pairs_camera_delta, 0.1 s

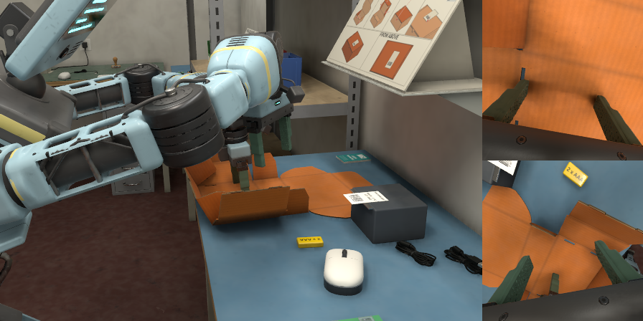R 66 -17 1004, 13 92 37, -62 37 -70, 85. L -1 63 1229, 11 93 34, 22 31 -92, 89. Base. Camera 474, -3 -95 -32

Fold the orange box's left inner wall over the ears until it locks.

R: position x=+16 y=+3 z=+16 rotation rx=+2.4 ry=+13.6 rz=+1.9 grip=+16 | L: position x=+0 y=+8 z=+3 rotation rx=-0.5 ry=-0.1 rz=+0.1 grip=+1 | base forward=+0 left=+0 turn_left=+0.0
